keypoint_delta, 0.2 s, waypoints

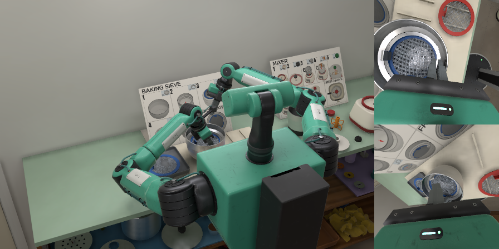R 87 1119 1703, -38 91 -16, 92 38 -7, 0. L 79 1193 1561, 41 90 16, 39 -1 -92, 4. Base. Camera 1314, -1 57 82, 100 2 0

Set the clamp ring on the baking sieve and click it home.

R500500500 L500501500505500486494500514 B500500500
